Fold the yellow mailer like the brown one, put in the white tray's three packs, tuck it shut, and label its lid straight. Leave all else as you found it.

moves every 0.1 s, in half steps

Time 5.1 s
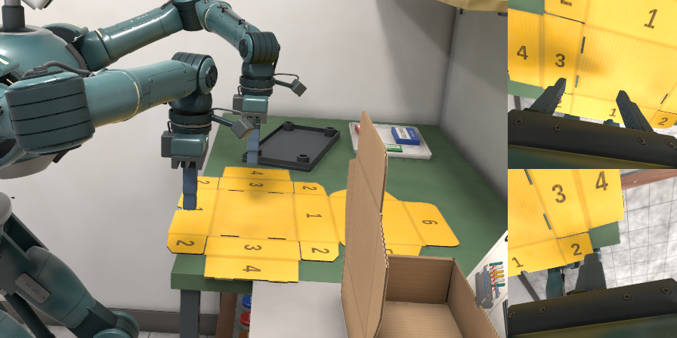C518 R483600501500600500497500400000e449545434 L509598573500600500496500400080e473532637

R500610476e491542483 L511598494e520538488
R499596484 L510588496e518538489
R501570492 L508570497e515532491
R500536498 L504552497e511524492
R500510500 L502536498
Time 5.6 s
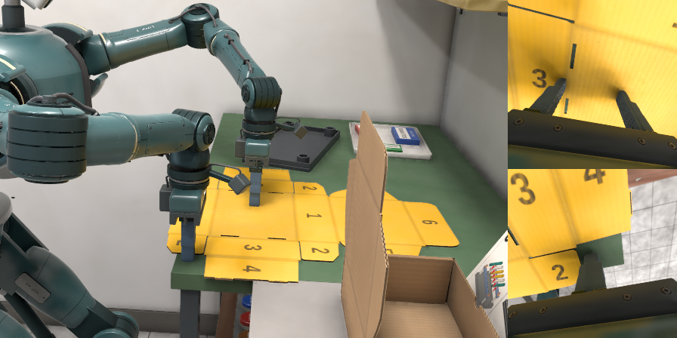C518 R483621497500600499497499400000e448553432 L511620571500600500497500400080e477541633

R500506500 L500520500
L500522500
hold
hold
R500504514
R502500524
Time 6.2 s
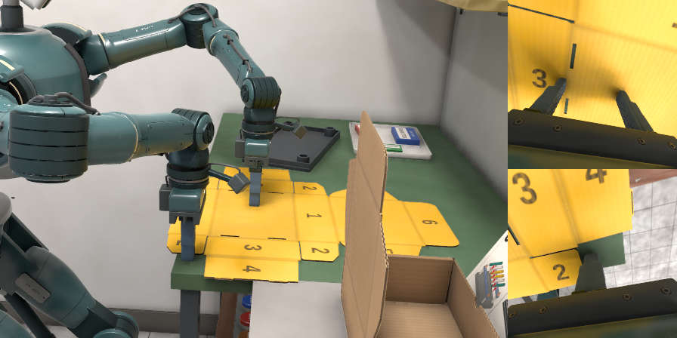C518 R483621498500600499497499400000e449553433 L511620571500600500497500400080e477542633

R502494522
R504488510
R503478508
R502470510
R503462516
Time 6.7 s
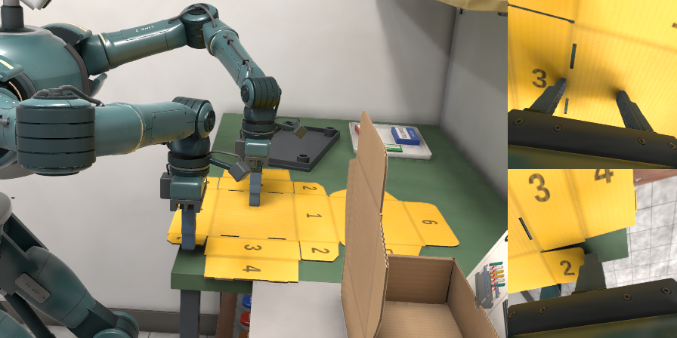C518 R483616500500600499497499400000e451551434 L511620571500600500497500400080e477542634

R502460522
R503458532
R503458544
R503466556
R503478566e538476544
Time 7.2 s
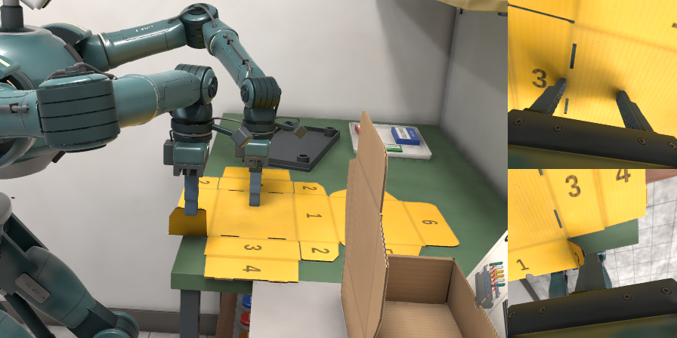C518 R483606511500600499497499400000e456546440 L511620571500600500497500400080e477542634

R503494568e541482550
R503506568e541490554
R503522564
R503536556
R505546540
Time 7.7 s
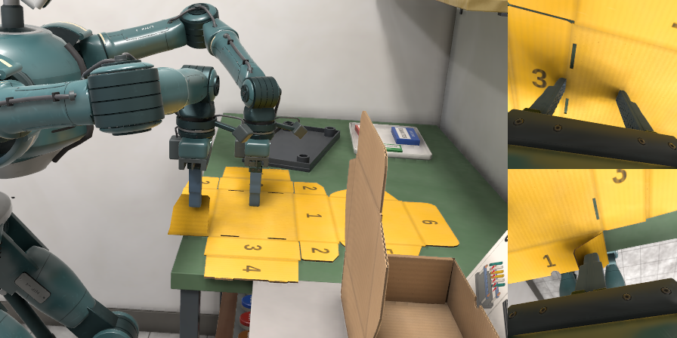C518 R484610528500600499497499400000e467544455 L511620571500600500497500400080e477541633

R504552526
R502550514
R501542508
R502526502
R504510499
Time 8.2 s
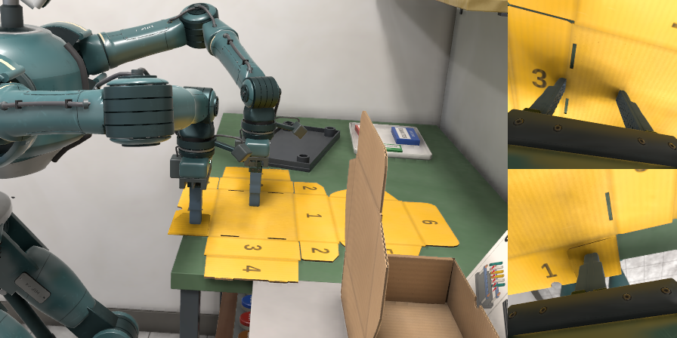C518 R484619531501600500497500400000e470549459 L511620571500600500497500400080e477541633

R503486495500500502500
R508460487
R535448468499500496500e479474473
R568456448501500492500e474480466
R596476433499500484500e473492462
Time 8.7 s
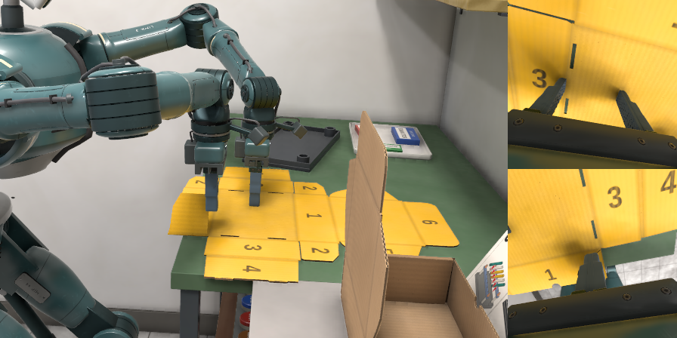C518 R494609522505600500497500400000e466545453 L511620571500600500497500400080e477541633

R611496427500500474500e473502460
R616510428500500465500
R620516427498500464500
R620522427498500466500
R612530433499500470500
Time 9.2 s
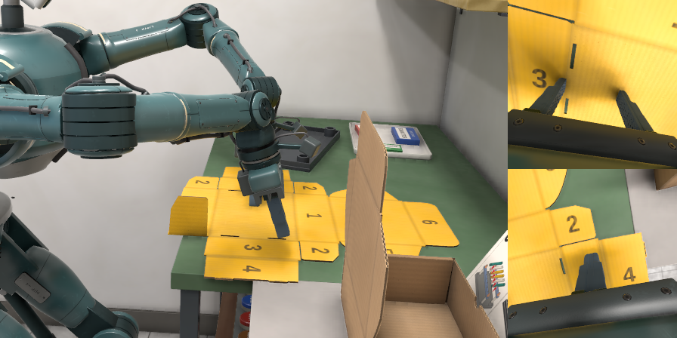C518 R525613502534594499497500400000e461549444 L511620571500600500497500400080e477541633

R587546449499500480500
R556554468500500490500
R528536487
hold
hold
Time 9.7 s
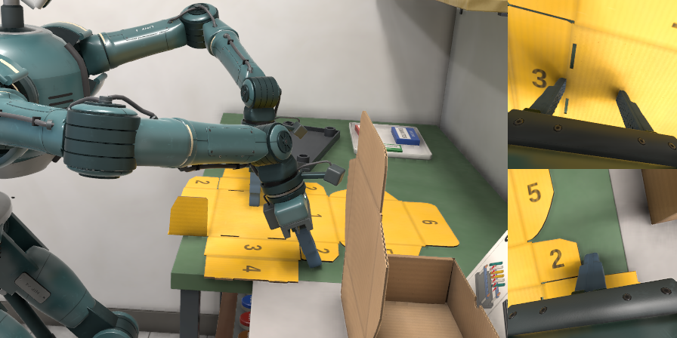C518 R535621496541591499497500400000e461555444 L511620571500600500497500400080e477541633

R502504502
hold
R502506500
R502508500
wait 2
R506506513
R508504525
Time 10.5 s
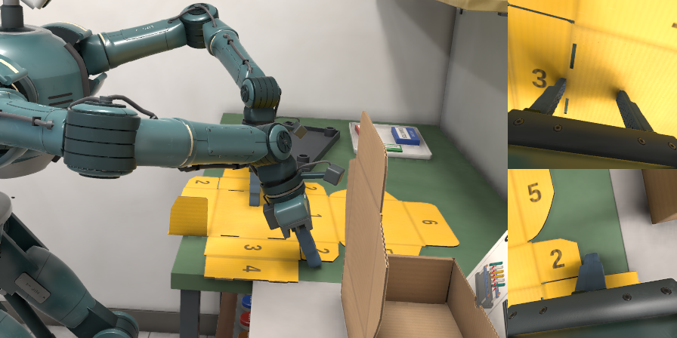C518 R536621496541591499497500400000e462555445 L511620571500600500497500400080e477541633

R508498521
R503490508
R504480510e501484504
R504474512
R503466518
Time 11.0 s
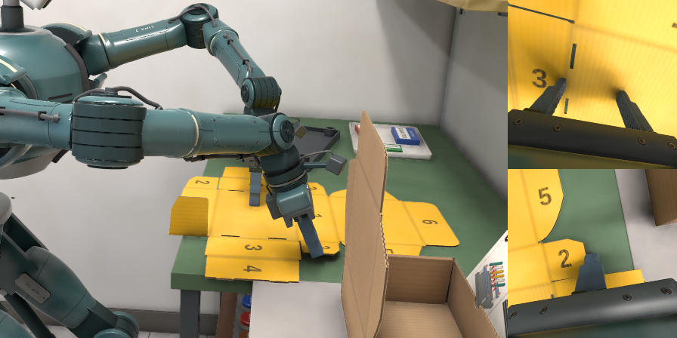C518 R536617499541591498497499400000e463553447 L511620571500600500497500400080e477542633

R502462524
R501460532
R501462542
R501470557
R503482566
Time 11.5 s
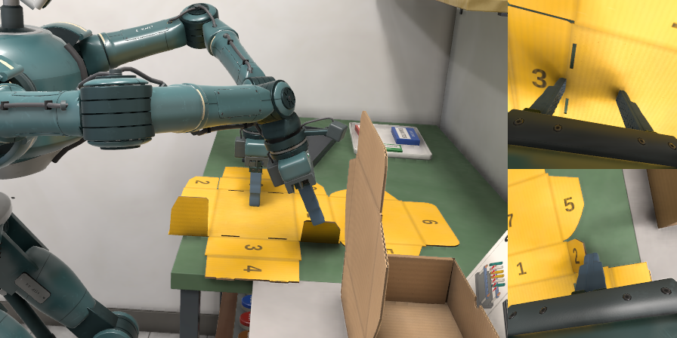C518 R537606506541591498497500400000e466547451 L511620571500600500497500400080e477542633

R502500573500498502500
R504510570
R503524564
R503538554
R503548540
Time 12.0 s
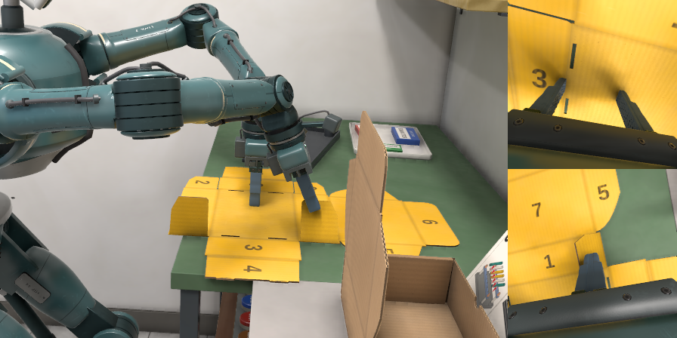C518 R537608524541591499497500400000e473549464 L511620571500600500497500400080e477542633

R503552528
R503552516
R503544506
R502528502
R502512500 L500516502500500500460
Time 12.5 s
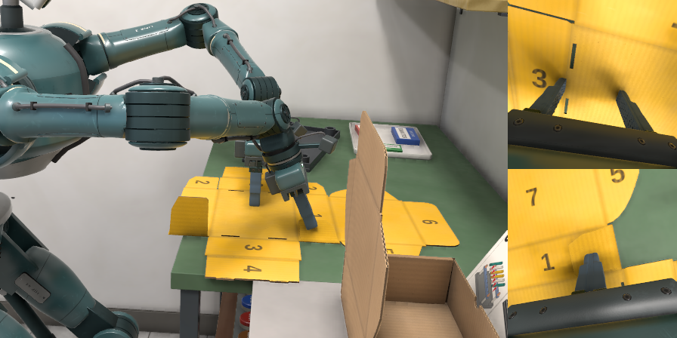C518 R537618530542591499497500400000e475553468 L511620571500600500497500400080e477542633

R501490496 L508492509498500502460
R499464492501500504540e492474491 L518466521498500502460
R476456492499500508540 L533454539500500498460
R453470498500500514540 L545464553500500498460
R444488505501500520540 L553486562500500500460
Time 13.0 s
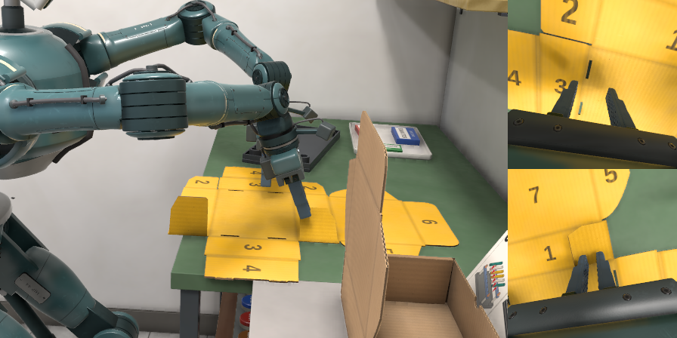C518 R532612528535594499497500400019e474549466 L518613580500600500497500400041e475540638

R443496513500500522540 L553500562500500500460e496506515
R444504519500498524540 L553502564
R447510525500498526537 L553504564
R449518525500500526500 L553512560
R453526524500500524500 L550522557
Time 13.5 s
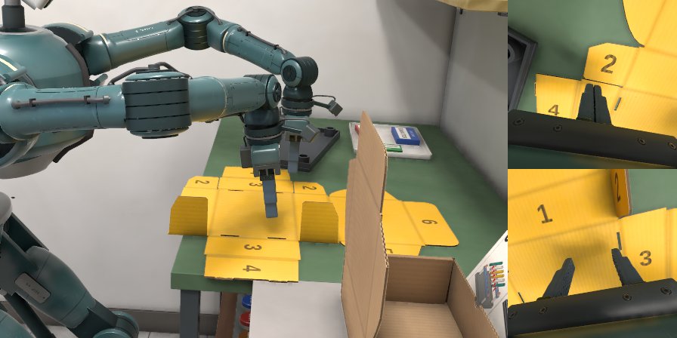C518 R517613534513599500498500400064e475549468 L533614597500600499497499400000e475544642

R464538518500500522500 L537536542
R478548512501500518500 L523544527
R489552506500500510500 L512530512
R496550501
R498544498 L502504500
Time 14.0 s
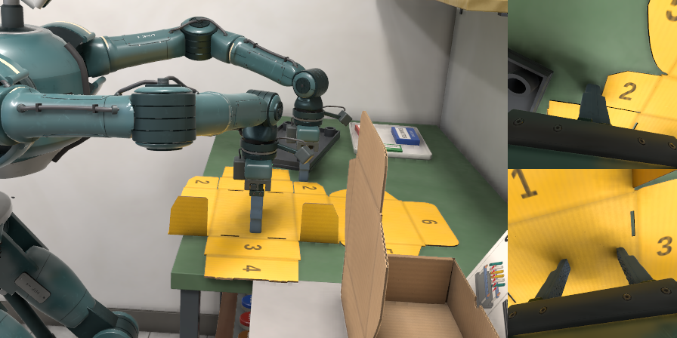C518 R511621537501600499498499400074e477554472 L538621604500600499497499400000e476550642

hold
R498544498
hold
L504504497
L502504489
L503500479
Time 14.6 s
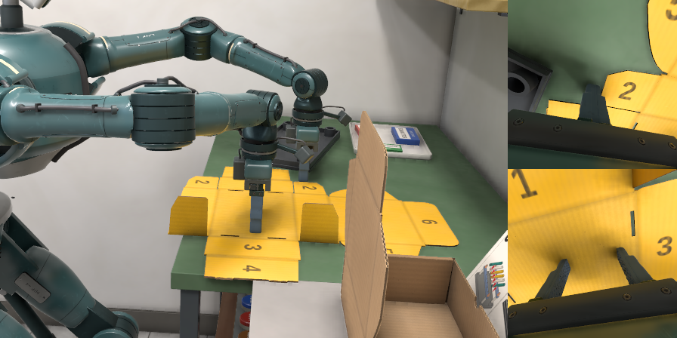C518 R511621537501600499498499400074e477554472 L538621603500600500497500400000e476550641

L503496483e500486490
L503490491500500500500e499484494
L503480491
L504474487
L503466483
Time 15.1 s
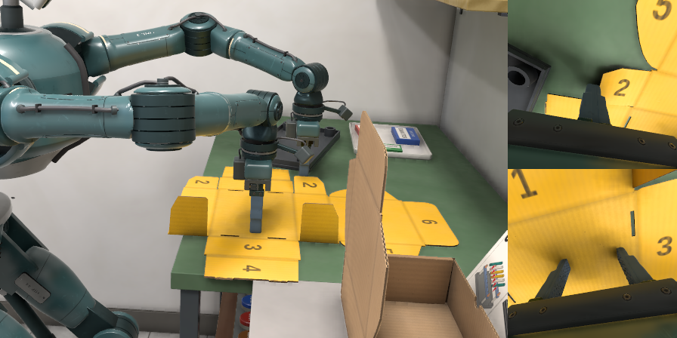C518 R511621537501600499498499400074e477555472 L538616601500600501497501400000e476547640

L502464477
L503460467
L503462455
L501470443
L501482435
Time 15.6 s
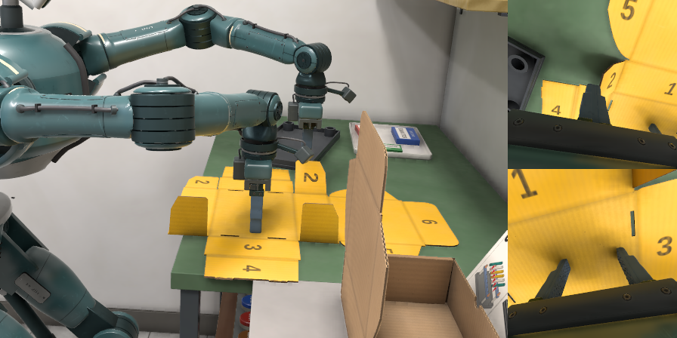C518 R511621537501600499498499400074e477555472 L538605593501600501498501400000e477542635

L500502427e514494453
L500520425e516504451
L501532435e515512455
L503538445
L503548459
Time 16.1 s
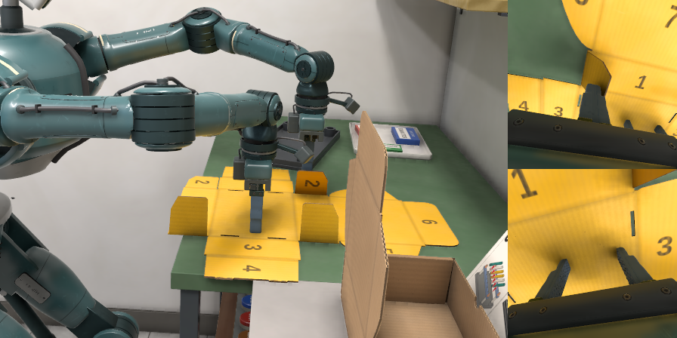C518 R511621537501600499498499400074e477555472 L537608575500600500497500400000e481544622

L503554471
L504552485
L503546493
L504528499
L504510501
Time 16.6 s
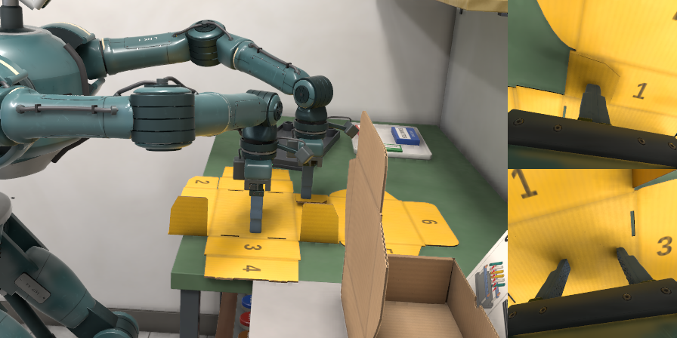C518 R511621537501600499498499400074e477555472 L537618571501600500497500400000e483549619

L503488504
L500462510e492470512
L478450528
L453460546
L429478559
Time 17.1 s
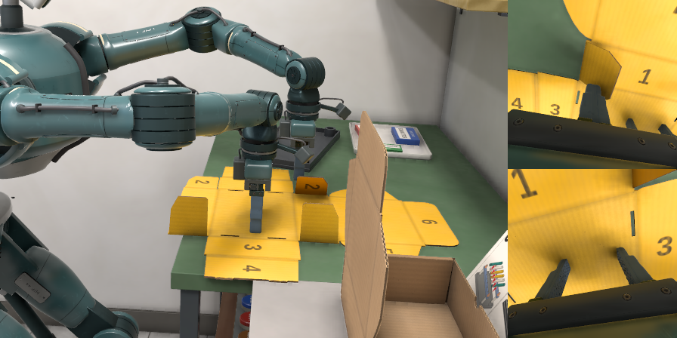C518 R511621537501600499498499400074e477554472 L533610575501600500497500400000e479542628

L415492563e455470595
L407506564e450480591
L405514562e448494588
L405518562e443498583
L407520562501500504500e440504577
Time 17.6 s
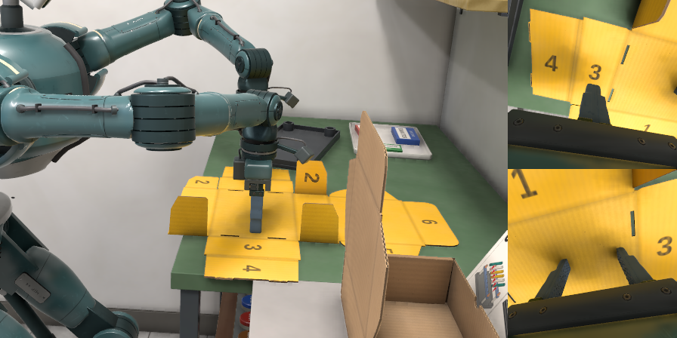C518 R511621537501600499498499400074e477554472 L505610594502600500497500400000e465537654

L409528560e438514575
L416538555e440524567
L440548538e459524545
L471550519
L491532508
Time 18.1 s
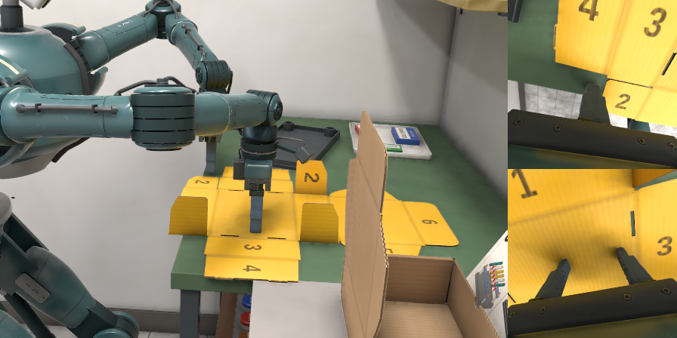C518 R511621537501600499498499400074e477554472 L486619605501600500497500400000e452543668

L498512502
hold
hold
L500504486
L500500474
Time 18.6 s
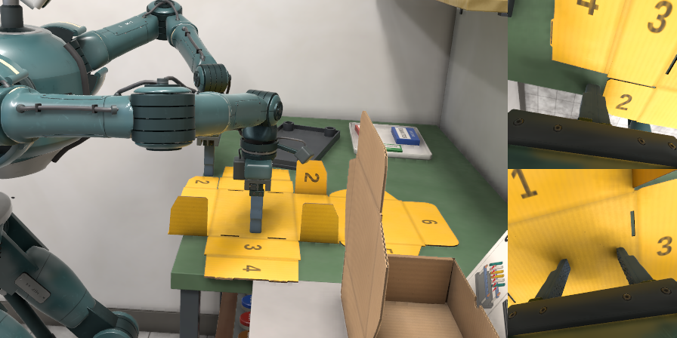C518 R511621537501600499498499400074e477554472 L485620604500600500497500400000e453543668

L503494479
L505488493
L505480493
L505474491
L504466485
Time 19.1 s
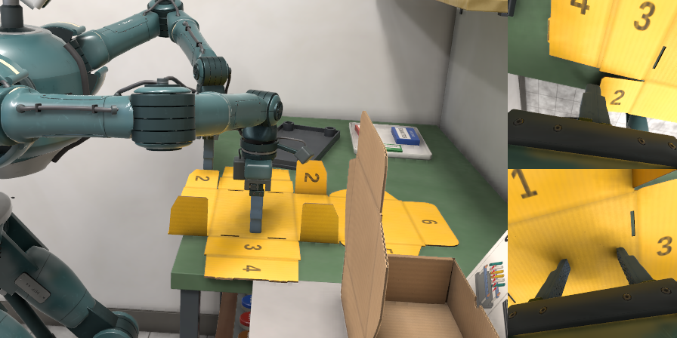C518 R511621537501600499498499400074e477554472 L485615602500600501497501400000e454541666

L503462479
L503460469
L503462459e516472473
L503468445e522468464
L501480435e531472454
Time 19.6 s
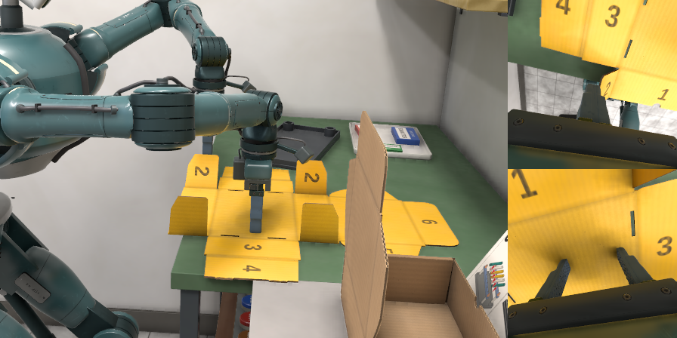C518 R511621537501600499498499400074e477555472 L485604592500600501497501400000e457534661

L502498429e540482447
L500518427e543490442
L503534433e543500442
L503536443e538504447
L503546459
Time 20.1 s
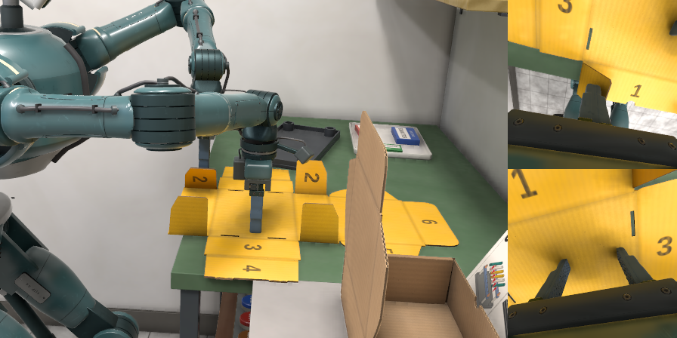C518 R511621537501600499498499400074e477554472 L484608576500600501497501400000e468531645

L502552473
L504550485
L503544493
L504528499
L504510501
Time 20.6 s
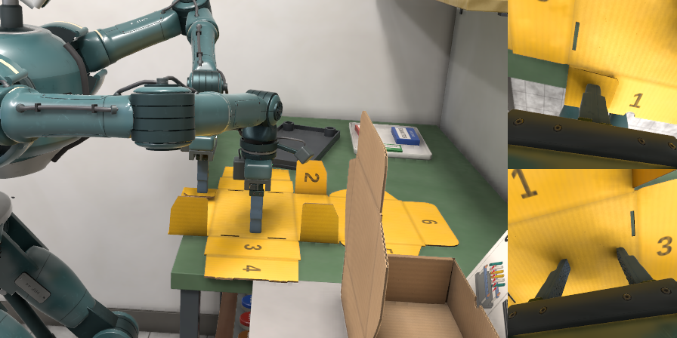C518 R511621537501600499498499400074e477554472 L484618572501600500497500400000e473536640

L503486506
L504460510500502502540
L503448508500514500540e480474515
L503452504500530500540e484478511
L505458503500548502540e489490510
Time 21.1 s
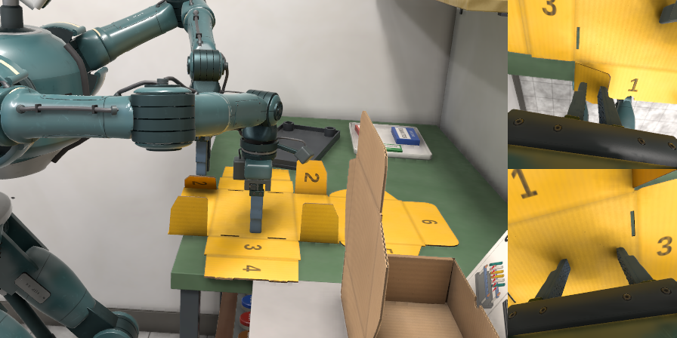C518 R511621537501600499498499400074e477554472 L484607574500600500481500402023e469532643

L505462505500562502540e492494512
L505462505500574500540e492496512
L503462508500580500540e492500512
L502466512500580500540e490504516
L503470518500582500539e489506520
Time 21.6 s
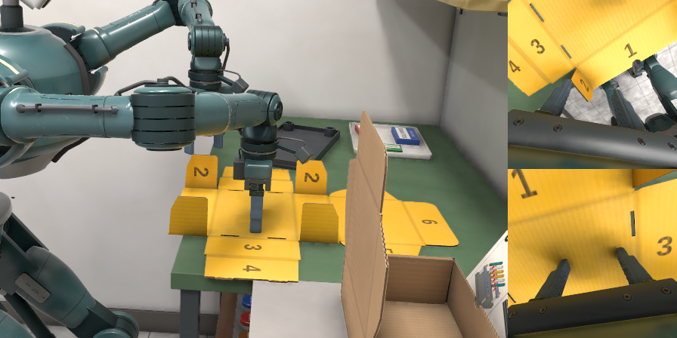C518 R511621537501600499498499400074e477554472 L484596576501600500420500440068e466531647

L502480526500580502500e488512526
L501494530500576502500e487516531
L501514528500570500500
L501530520500558500500
L502540512500536500500
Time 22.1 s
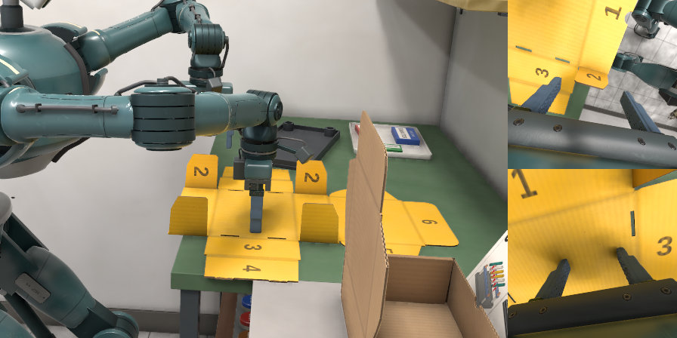C518 R511621537501600499498499400074e477554472 L484598583500600500400500499094e464537655

L503546506500516500500
L504554501
L504556499
L504538501500500502500
L504514499
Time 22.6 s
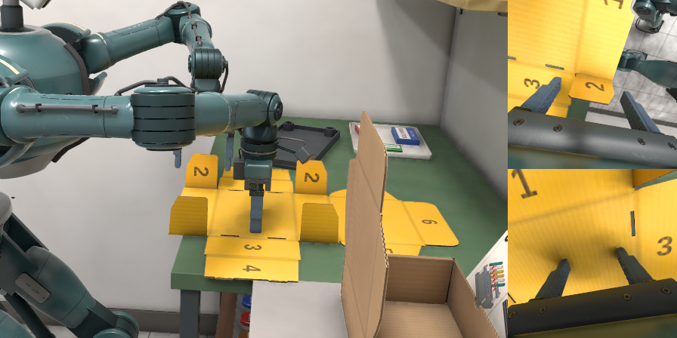C518 R511621537501600499498499400074e477554472 L484609583500600500400500503094e466543655

Le500492498
hold
hold
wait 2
L506504499
hold
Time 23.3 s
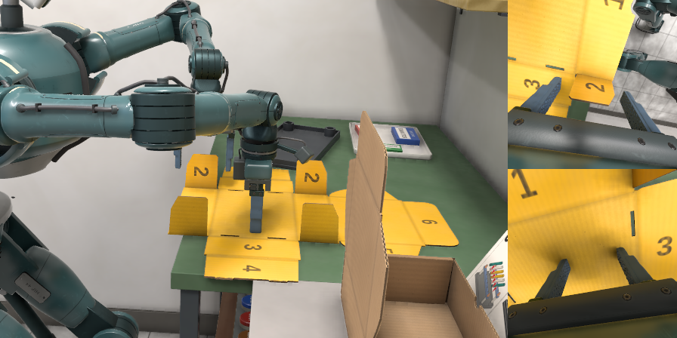C518 R511621537501600499498499400074e477554472 L484609583500600500400500503094e466542655

L506504499
hold
hold
L516500501
L528494499
L532486499
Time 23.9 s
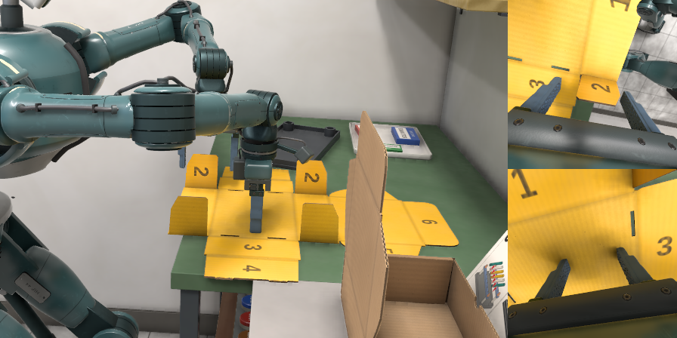C518 R511621537501600499498499400074e477554472 L487609583500600500400500503094e466542654

L530478499
L540474499
L550472498
L560476498
L567484499
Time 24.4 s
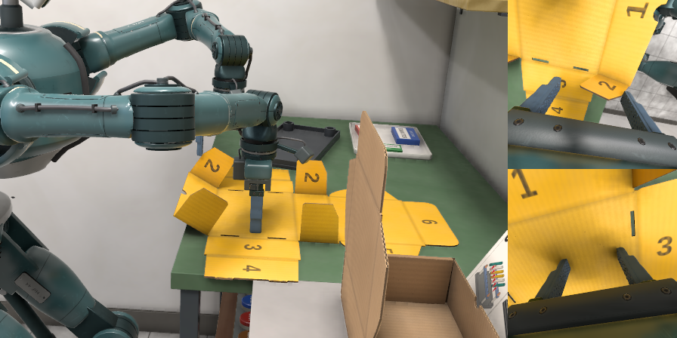C518 R511621537501600499498499400074e477554472 L497601583499600500400499503095e468540651

L571496498e512496478
L569506499
L563514500501500496500
L557522501
L545530501
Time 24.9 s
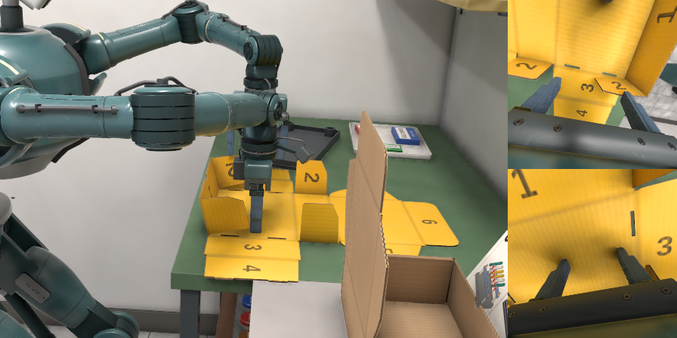C518 R511621537501600499498499400074e477555472 L511601582499600500400499503094e472542645

L533532501
L520530501
L502522500
L468500501
L444476503e477478530
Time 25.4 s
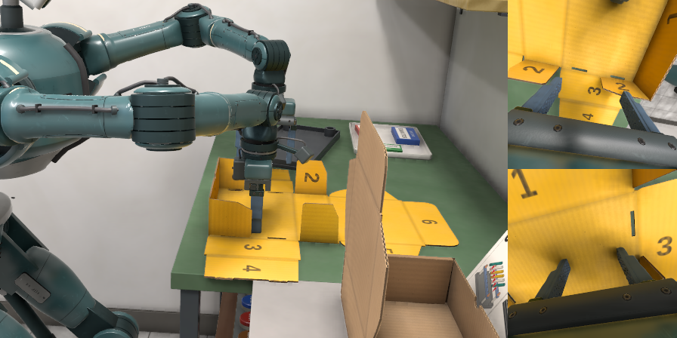C518 R511621537501600499498499400074e477554472 L513602582499600500400499503093e473542644

L478464502e486474511
L540456499500498498516e501478484
L593470497e523494454
L619496496e535512433
L615528495e535526431
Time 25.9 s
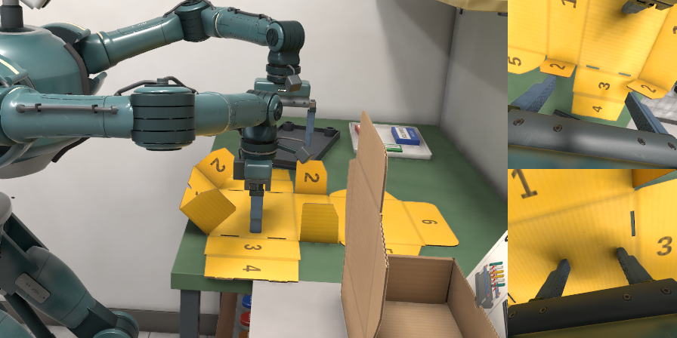C518 R511621537501600499498499400074e477554472 L525594582500600500400500503110e475540637

L593554497e531536440
L555572499
L520576501
L506550501
L504520501
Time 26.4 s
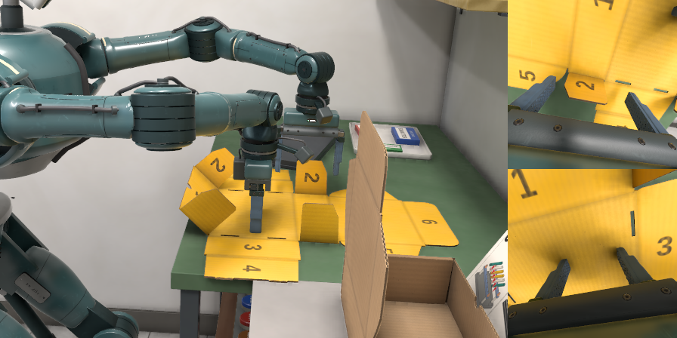C518 R511621537501600499498499400074e477554472 L538609582500600500400500503110e481549629

hold
hold
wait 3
L504506499
hold
hold
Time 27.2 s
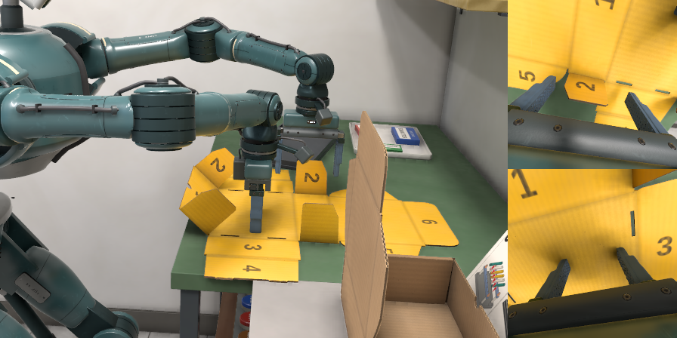C518 R511621537501600499498499400074e477554472 L538609582500600500400500502110e481549629

hold
L488500504500502500500
L477496506
L477486506501502506500
L478476502500502512500
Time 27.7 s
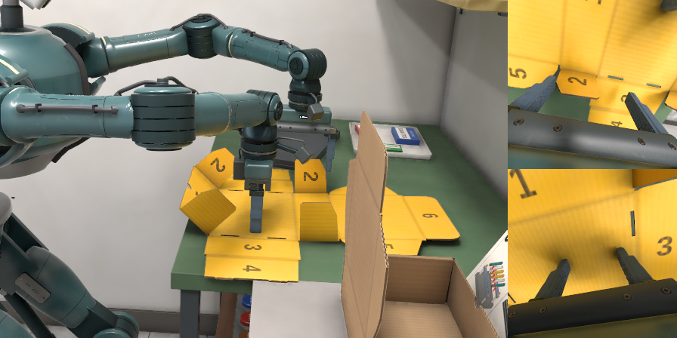C518 R511621537501600499498499400074e477554472 L533606583498600500400498504110e479547632

L472472501501500516500
L464474502501500518500e494482503
L456480501501500520500
L450486502502500522500
L448494503502502524500
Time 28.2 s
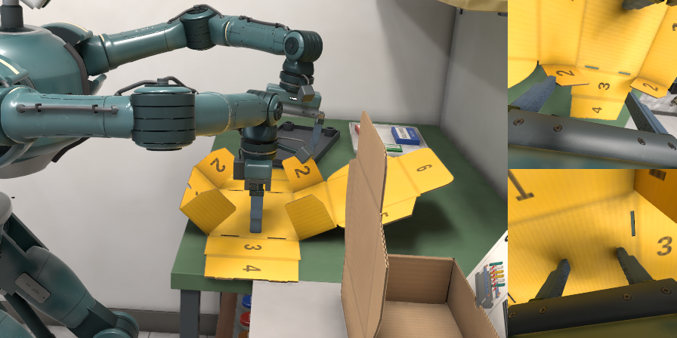C518 R511621537501600499498499400074e477554472 L523597583486599500401486503110e478543634

L446502503502502524500
L443512501502500524500
L441524502502500524500e494506515
L442538504501500518500
L448552505502500510497
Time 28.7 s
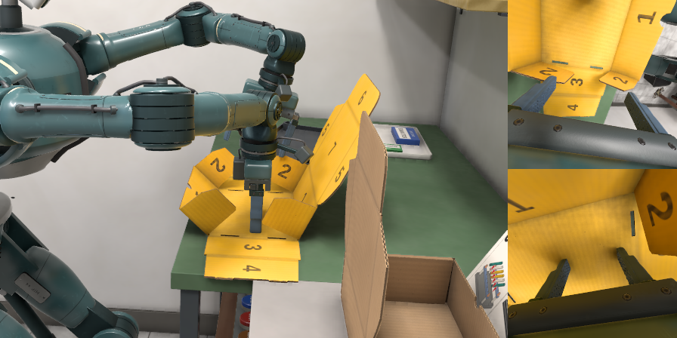C518 R511621537501600499498499400074e477555472 L508597583476597501403476504108e475542639

L468554505500500500500
L493546505500500490488
L513534504
L518532501501498504484
L520534501
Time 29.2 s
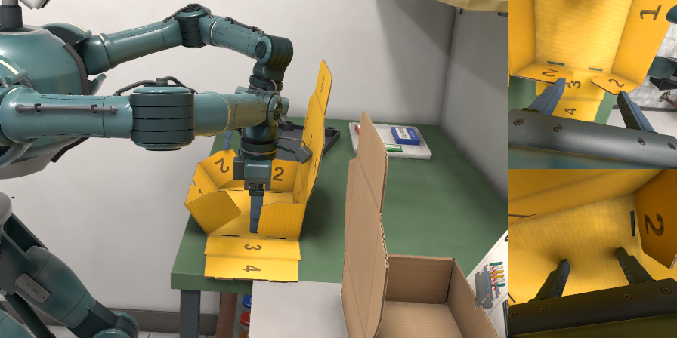C518 R511621537501600499498499400074e477555472 L507601583480598500402480504078e474543643

L520534501502500500482
L520534501501500494500
L518534501500500490486
L520536501501500480500
L518534501500500474489
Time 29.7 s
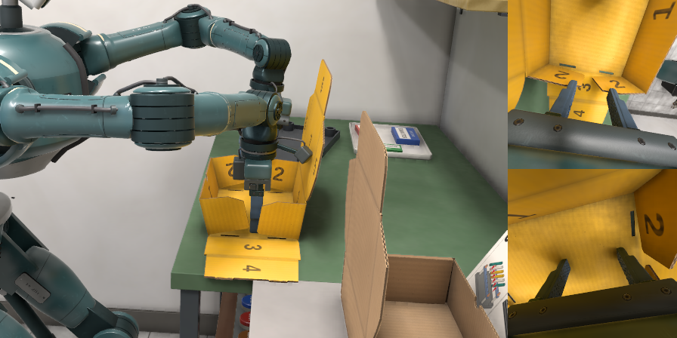C518 R511621537501600499498499400074e477555472 L511603583493600500400493504043e473544644

L514536502501500482500
R498538498 L511532502500500490492e497502507
R499502494 L509536503e500504502
R498456488502500502460 L507534503
R502404486502500500460
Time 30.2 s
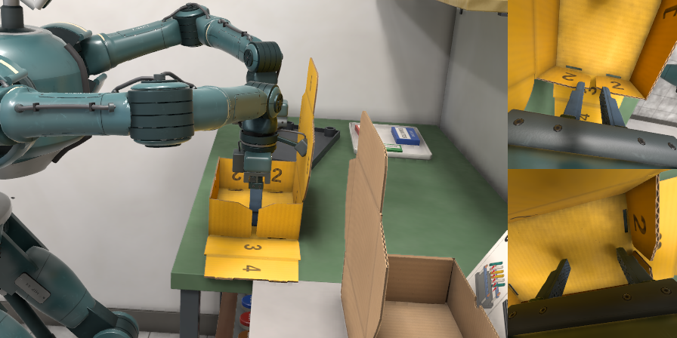C518 R511614535500600499498499400069e476553470 L512604583501600499400501504025e472543646

R502382477500500500460
R508406448500500500460e476452464
R510436415500500500460e465468439
R510474391500500502460e459490424
R512502378500500502462
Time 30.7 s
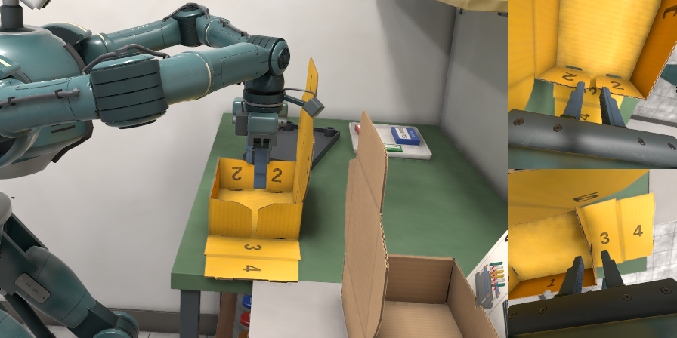C518 R512595514500600500498500400024e468542457 L512604583501600499400501504025e472543646

R511516372
R507522373
R504530376
R503542384
R504572416e463528460
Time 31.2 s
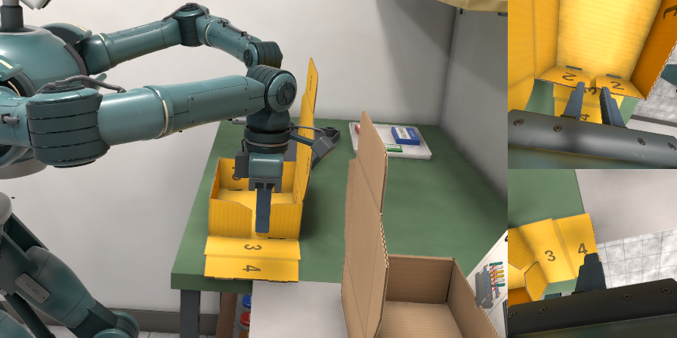C518 R512603481500600500498500400000e453549437 L512604583501600499400501504025e472543646

R504600453
R503600479
R503580493
R504544499
hold
